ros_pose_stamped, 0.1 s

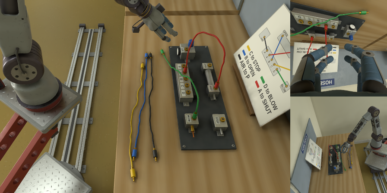R 728 -313 240, 54 -38 -75, 61 79 4, 30, tips 18 -23 147, 18 23 147, -18 24 147, -18 -23 147. Base. Camera 18 -694 828, 51 36 -78, 58 -82 0
pose: {position: {x: 0.7278, y: -0.3130, z: 0.2401}, orientation: {x: 0.309, y: 0.883, z: -0.097, w: 0.339}}
gripper: {position: 0.0299}
thumb: {thumb_x: 0.0184, thumb_y: -0.0232, thumb_z: 0.1470}
index: {index_x: 0.0184, index_y: 0.0227, index_z: 0.1469}
middle: {middle_x: -0.0184, middle_y: 0.0235, middle_z: 0.1471}
ring: {ring_x: -0.0184, ring_y: -0.0227, ring_z: 0.1469}
base: {forward: 0.0000, left: 0.0000, turn_left: 0.000}

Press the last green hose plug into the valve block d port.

pose: {position: {x: 0.7361, y: -0.3054, z: 0.2286}, orientation: {x: 0.275, y: 0.905, z: -0.107, w: 0.307}}
gripper: {position: 0.0302}
thumb: {thumb_x: 0.0183, thumb_y: -0.0227, thumb_z: 0.1472}
index: {index_x: 0.0184, index_y: 0.0228, index_z: 0.1470}
middle: {middle_x: -0.0184, middle_y: 0.0228, middle_z: 0.1472}
ring: {ring_x: -0.0184, ring_y: -0.0228, ring_z: 0.1471}
